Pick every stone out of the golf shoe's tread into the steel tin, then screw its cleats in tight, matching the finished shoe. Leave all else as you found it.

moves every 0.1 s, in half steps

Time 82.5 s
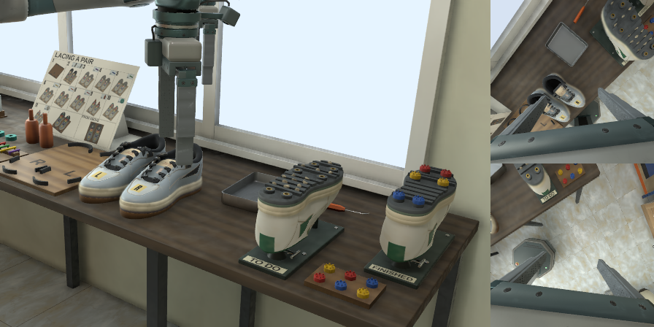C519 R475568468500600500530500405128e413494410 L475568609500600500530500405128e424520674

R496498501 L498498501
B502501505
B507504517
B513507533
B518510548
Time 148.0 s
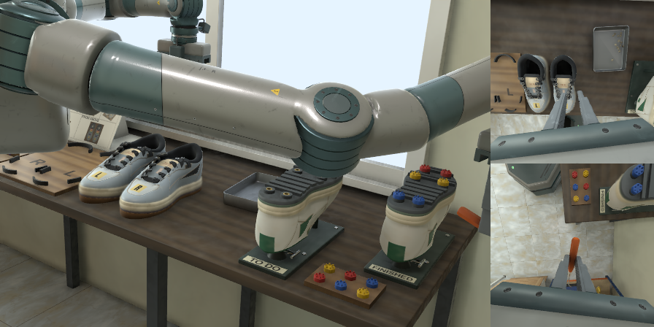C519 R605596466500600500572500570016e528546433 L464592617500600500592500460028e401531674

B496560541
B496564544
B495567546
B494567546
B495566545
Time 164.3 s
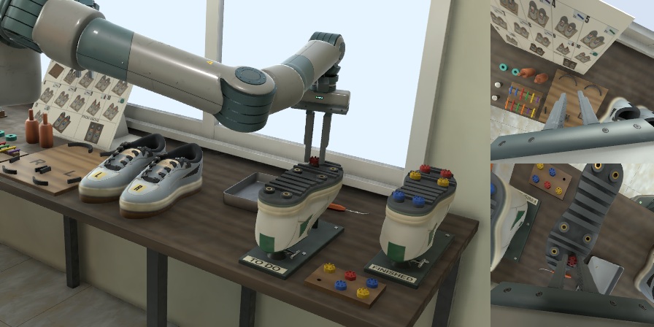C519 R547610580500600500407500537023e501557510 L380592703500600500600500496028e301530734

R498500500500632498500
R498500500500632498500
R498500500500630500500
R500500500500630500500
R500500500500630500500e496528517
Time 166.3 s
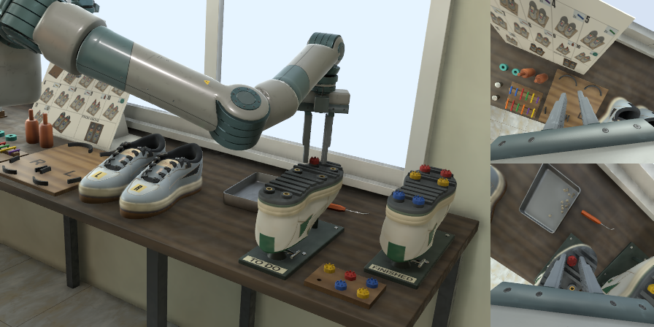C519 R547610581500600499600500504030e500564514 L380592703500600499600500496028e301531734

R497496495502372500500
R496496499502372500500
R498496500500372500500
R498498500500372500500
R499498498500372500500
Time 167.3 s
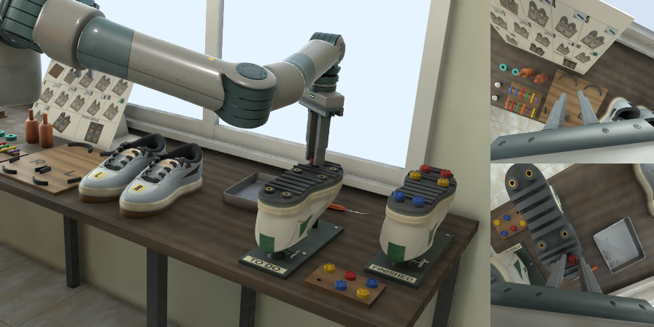C519 R547610581500600500453500588030e502554510 L380592703500600499600500496028e301531734

R498498500500372500500
R498496500500372500500
R498498500500372500500
R498498500500372500500
R498498500500370500500
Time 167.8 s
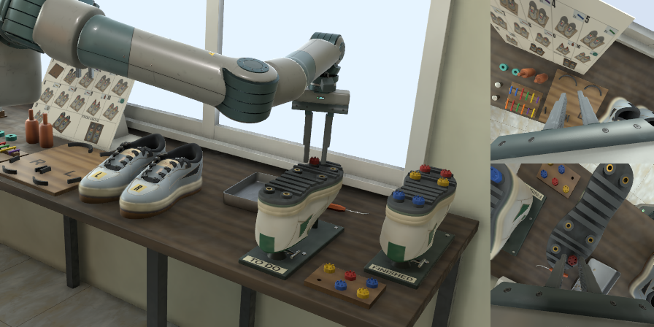C519 R547610581500600500401500517030e502552509 L380592703500600499600500496028e301531734

R499498498502372500500
R499498498502372500500
R499498498500372500500
R498496500500372500500
R498498500500372500500
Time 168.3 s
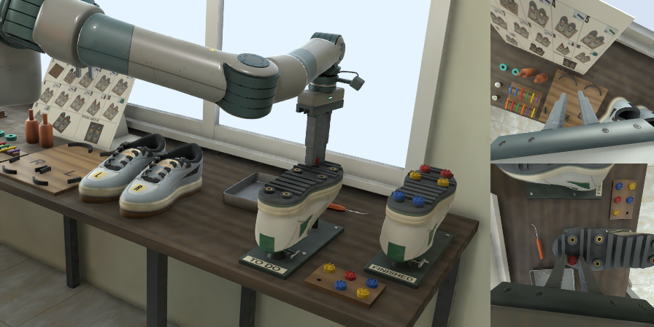C519 R547610581500600500442500419030e502550508 L380592703500600500600500496028e301531734

R498498500500372500500
R498498500500372500500
R498498500500372500500
R499498498500372500500
R499498498500378500500
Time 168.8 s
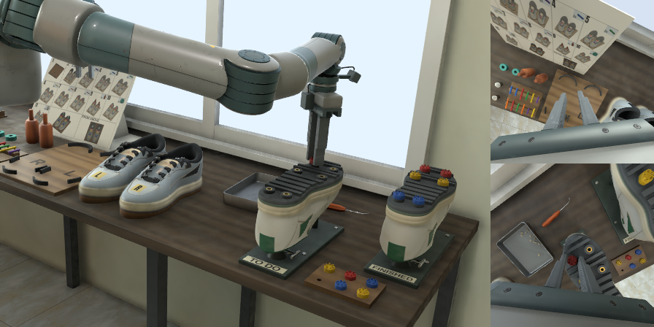C519 R547610581500600500538500408030e503548508 L380592703500600500600500496028e301531734

R496498499500416500500
R496498499
R498498500500488500500
hold
R498498500
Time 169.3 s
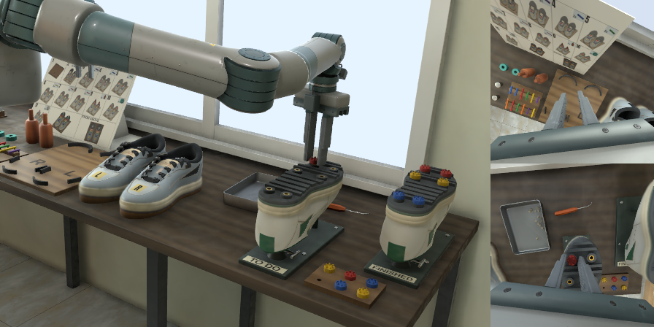C519 R547610581500600500570500428030e503547508 L380592703500600500600500496028e301531734

R498498500500508498470
R498498500500546498500
R499498498500588500500
R499498498500616500500
R499498498500626500500
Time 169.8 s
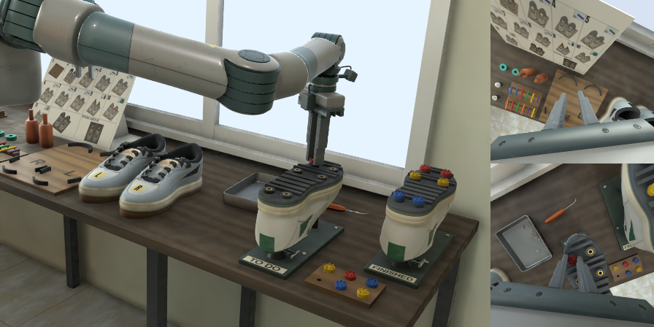C519 R547610581500600500532500405022e503548508 L380592703500600499600500496028e301531734

R498498500500628500500
R498498500500630500500
R498498500500628500500
R498498500500628500500
R498498500500628500500
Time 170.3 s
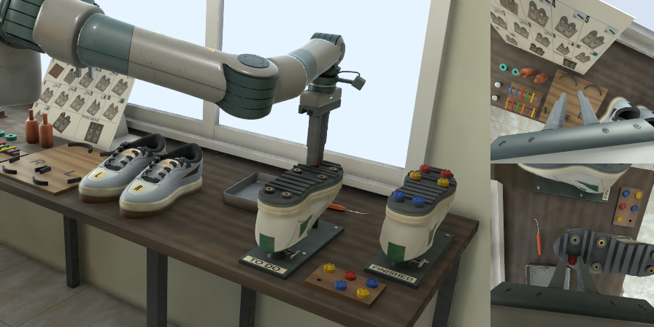C519 R547610581500600500437500423022e502550509 L380592703500600500600500496028e301531734

R498498500500628500500
R498498500500628500500
R498498500500628500500
R498498500500630500500
R498498500500630500500
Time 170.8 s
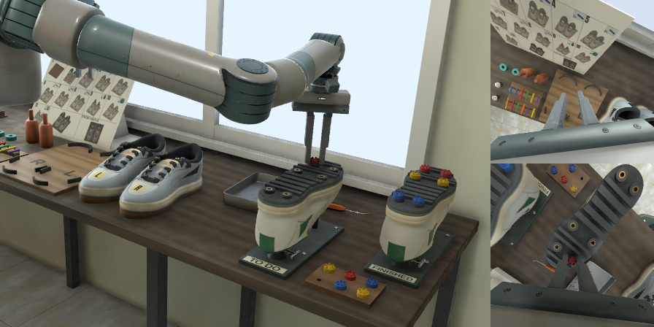C519 R547610581500600500401500513022e502553509 L380592703500600500600500496028e301531734

R498498500500628500500
R500498500500628500500
R500498500500628500500
R500498500500628500500
R500498500500628498500
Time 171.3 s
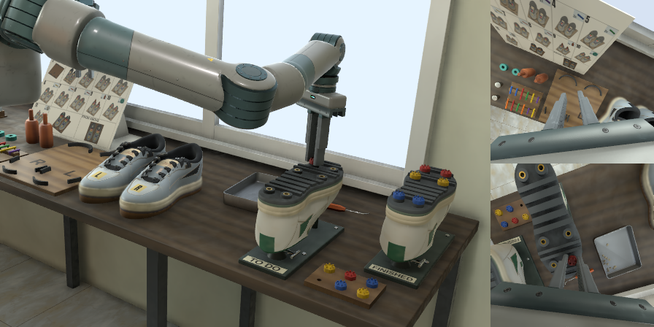C519 R547610581499600500459500591022e502555510 L380592703500600500600500496028e301531734

R500498500500628498500
R500498498500628500500
R500498498500628500500
R500498498498630500500
R500498498498630500500
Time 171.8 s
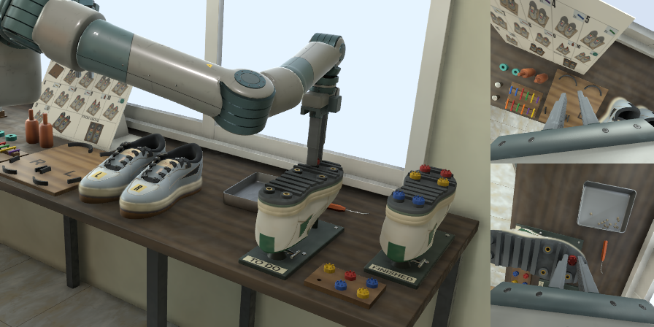C519 R547610581499600500555500583022e501558511 L380592703500600499600500496028e301531734

R500498498498628500500
R500498498498628500500
R499498498498628500500
R499498498500622500500
R499498498500584500500
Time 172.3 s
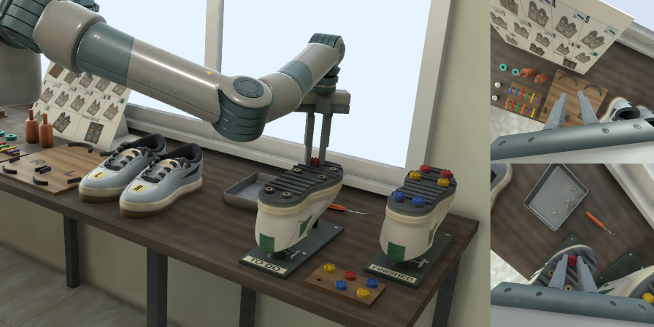C519 R547610581500600500600500498022e500562512 L380592703500600499600500496028e301531734

hold
R499498498500512500500
hold
hold
R499498498500454500510
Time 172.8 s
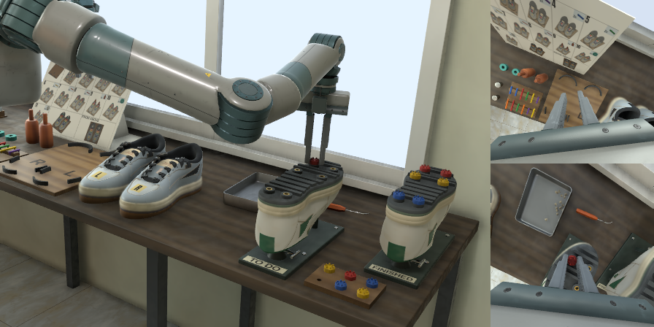C519 R547610581500600500598500480022e500563512 L380592703500600499600500496028e301531734

R499498498500408500508
R498498500500378500500
R498498500500372500500
R498496500500372498500
R499496498500370500500
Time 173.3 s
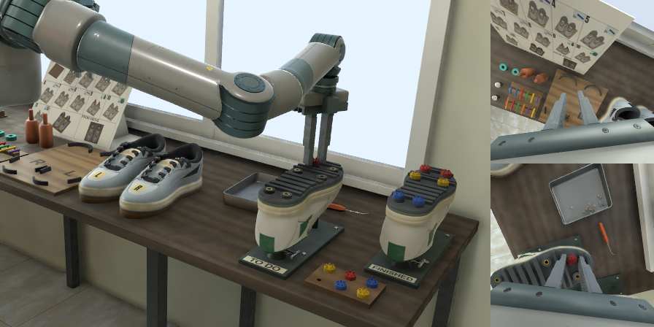C519 R547610581500600500585500552030e501559511 L380592703500600500600500496028e301531734

R499498498500370500500
R498498500502370500500
R498498500502370500500
R498498500500370500500
R498498500500372498500
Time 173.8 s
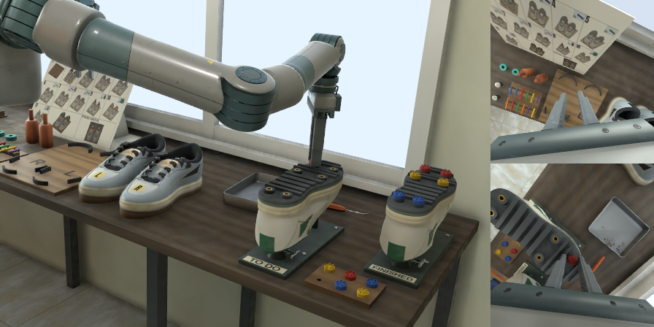C519 R547610581500600500489500599030e501556510 L380592703500600500600500496028e301531734

R498498500500372500500
R499498498502370500500
R499498498502370500500
R499496498502370500500
R498498500500370500500
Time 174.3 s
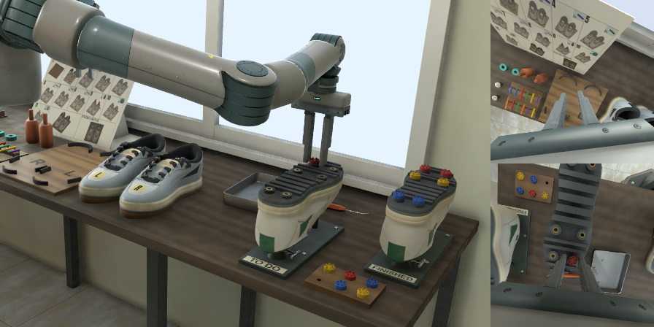C519 R547610581500600500409500542030e502553509 L380592703500600500600500496028e301531734

R498498500500372500500
R498498500500372500500
R498498500500372500500
R498498500500370500500
R499498498500370500500
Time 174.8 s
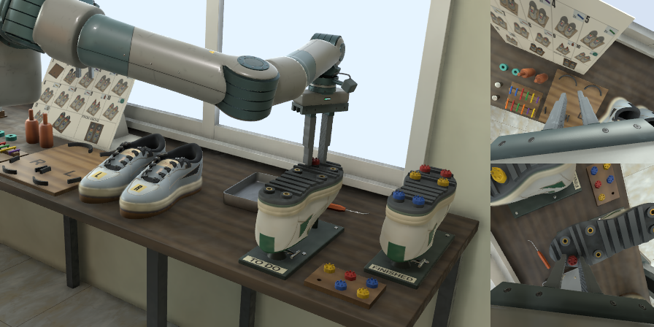C519 R547611581500600500416500445030e502551509 L380592703500600499600500496028e301531734

R499496498500370500500
R498496500500370500500
R498498500500370500500
R498498500500370500500
R499498498500372500500
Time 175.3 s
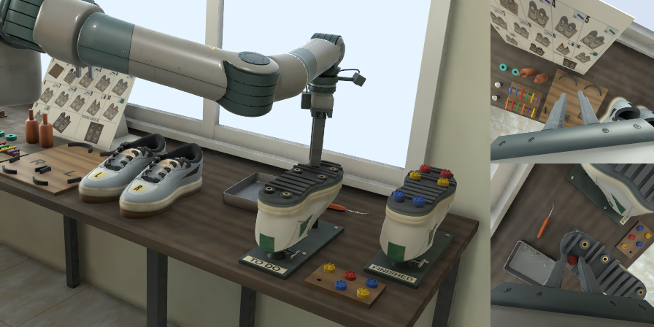C519 R547610581500600500504500400030e503549508 L380592703500600499600500496028e301531734

R498498500500372500500
R498498500500378500500
R498498500500416500500
R498498500500458500500
hold
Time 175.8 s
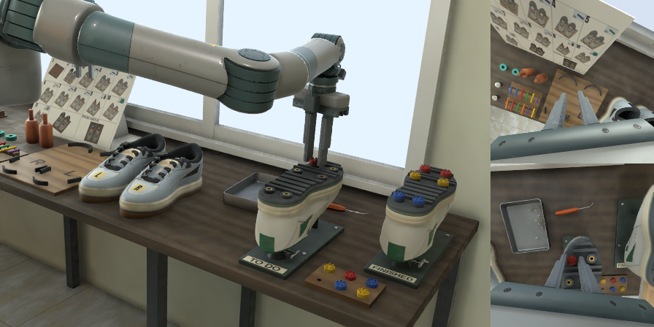C519 R547610581500600500573500431030e503548508 L380592703500600500600500496028e301531734

hold
hold
R497498497500546500470
R497498497500592500500
R499498498500622500500
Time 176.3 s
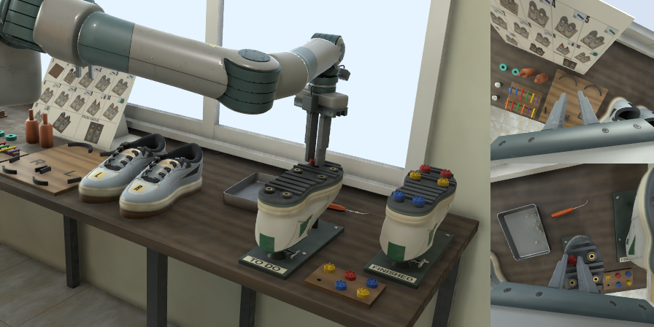C519 R547610581500600500554500416023e503548508 L380592703500600499600500496028e301531734

R499498498500628500500
R499498498500630500500
R498498500500630500500
R498498500500630500500
R498498500500630500500
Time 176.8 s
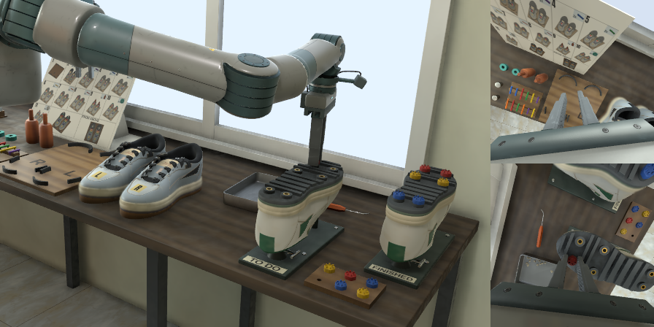C519 R547610581500600500466500406023e502550509 L380592703500600500600500496028e301531734

R498498500500630500500
R498498500500630500500
R498498500500630500500
R498498500500628500500
R498498500500628500500
